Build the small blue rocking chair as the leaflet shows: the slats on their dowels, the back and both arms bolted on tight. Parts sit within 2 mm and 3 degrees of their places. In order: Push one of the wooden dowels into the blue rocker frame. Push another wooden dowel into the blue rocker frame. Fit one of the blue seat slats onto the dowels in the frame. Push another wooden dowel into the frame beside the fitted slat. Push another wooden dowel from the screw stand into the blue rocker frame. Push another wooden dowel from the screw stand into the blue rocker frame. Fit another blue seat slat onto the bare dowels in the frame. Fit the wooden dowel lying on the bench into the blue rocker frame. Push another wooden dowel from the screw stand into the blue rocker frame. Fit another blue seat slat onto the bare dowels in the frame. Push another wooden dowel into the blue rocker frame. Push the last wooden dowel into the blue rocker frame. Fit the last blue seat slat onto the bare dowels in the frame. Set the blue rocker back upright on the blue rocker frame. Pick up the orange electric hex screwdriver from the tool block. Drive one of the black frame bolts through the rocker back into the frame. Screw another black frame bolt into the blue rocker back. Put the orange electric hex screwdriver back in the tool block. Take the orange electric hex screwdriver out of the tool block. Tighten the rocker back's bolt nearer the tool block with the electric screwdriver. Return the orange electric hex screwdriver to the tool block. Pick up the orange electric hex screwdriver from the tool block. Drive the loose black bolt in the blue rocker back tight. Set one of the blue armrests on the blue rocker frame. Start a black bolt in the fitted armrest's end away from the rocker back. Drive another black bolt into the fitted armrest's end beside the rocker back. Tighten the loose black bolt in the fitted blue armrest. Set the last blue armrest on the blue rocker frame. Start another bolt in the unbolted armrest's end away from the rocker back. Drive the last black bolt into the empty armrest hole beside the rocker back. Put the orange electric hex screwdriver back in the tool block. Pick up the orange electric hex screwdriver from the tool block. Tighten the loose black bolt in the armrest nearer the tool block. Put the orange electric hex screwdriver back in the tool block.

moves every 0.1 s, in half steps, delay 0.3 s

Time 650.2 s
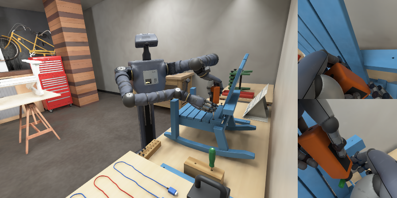C518 R592584467587544523526500403082t515499624i521595625m504595626r488596622l473593608e465567466 L595567462506600497401505490036t518479625i521427626m504429626r487435622l472432609e615520526

R506498477 L500502500
R506498477 L500508500e504496507
R504498482 L499512501e504488510
L499516501e504488510
L500518500t487472490i501517496m501507498r502504499e503492506
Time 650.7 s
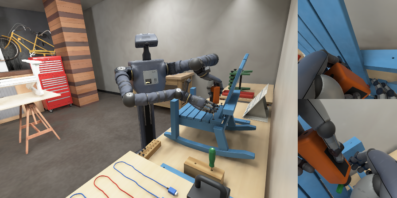C518 R593584463587544523526500403081t515499624i521595625m504595626r488596622l473593608e465566465 L595567462506600497401505490036t518479625i521427626m504429625r487435621l472432609e615519526

L501518499t487471490i501518496e503494506
L501514499e501488507
L501504499t495468490i500514497m501509498r501509497e501482510
L501498499t508469492i499507498m499512497e500486506
L500494506t522474496i498500500m497512497e500486506
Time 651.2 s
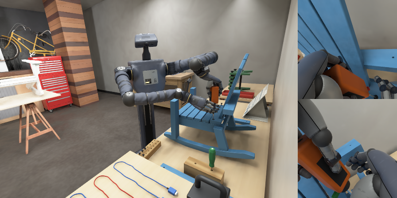C518 R593584462587544523526500403081t515499624i521595625m504595626r488596622l473593608e465566465 L595568462506600497401506492035t500479622i523434625m505426626r488431622l472432609e614515526

Lt528479499i498497501m496512497e500486506
L497494506t527480499m497511497r501508497
Lt527480498r500506498
Lt526480498i499503499
Lt523479497m497513496r500502499
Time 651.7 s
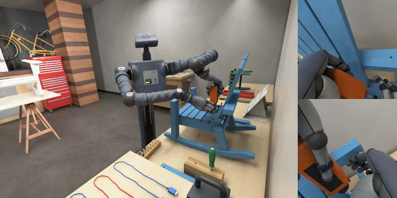C518 R593584462587544523526500403081t515499624i521595625m504595626r488596622l473593608e465566465 L595568462506600497400506494035t496478621i522433625m507424627r488434621l472432609e614513527

Lt522476495i499508498m497514496
L500500500t523472493i499510497m498516495r500501500
L500504500t524471492m498516495e499492501
L500510500e496486501
L500514500t524470492r500500501e497492500
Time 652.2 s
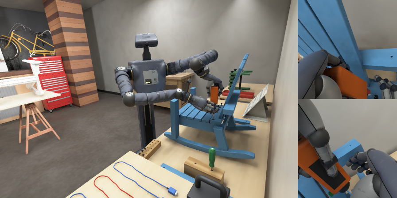C518 R593584462587544523526500403081t515499624i521595625m504595626r488596622l473593608e465566465 L595567462505600497400505494037t504480623i522431625m506424627r488437620l472432609e614513527

L500518500t524470491r500499500e496494499
Lt525469491i498511497r500499500e496492499
R503502497 L503518500r500498500e496492499
Lt525468490i498512497m498518494r500501500e497494500
L503516500t521468489i498515496
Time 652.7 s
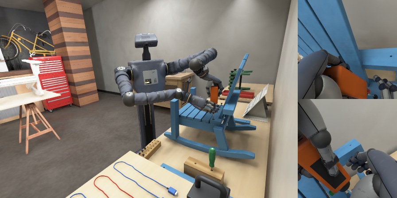C518 R593584462587544523526500403081t515499624i521595625m504595626r488596622l473593608e465566465 L595568462506600497400506495037t504479623i522431625m506423627r487437621l472432609e613510527

L503510500t522466488e497494500
L503502500t524465488i498515496m498520494r501500500e496488501
L501498499r500499500e496490501
L501496499t529470491i494519495m500508498e497494500
L500494503t532475494i492520495m500511498r500503499l500504500e499496499
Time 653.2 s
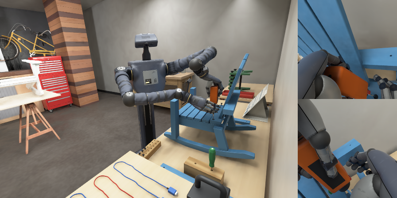C518 R593584462587544523526500403081t515499624i521595625m504595626r488596622l473593608e465566465 L595568462505600497400505496032t500475622i526428626m503430625r487437621l472432609e612507528

Lt526485498i493515497m500507499r500502500e497498497
L497502497500498500500t493522508i500491503m501495503r500495501l500496500
Lt490522508l500494500
Lm501494502
hold
